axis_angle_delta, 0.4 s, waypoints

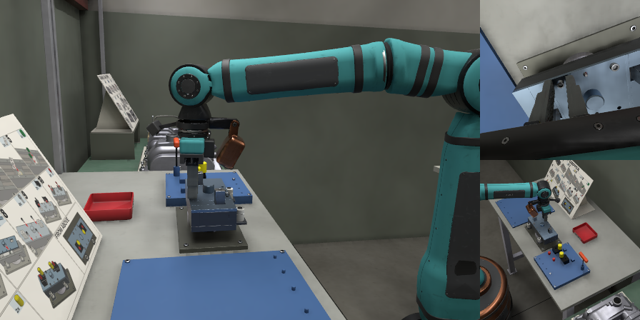R 603 -20 984, 0 0 -100, 14 -99 0, 18. Camera 450 753 1241, 7 -97 -23, -100 -8 3

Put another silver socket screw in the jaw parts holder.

position: 0.0 -0.1 0.0; gripper: 0.0
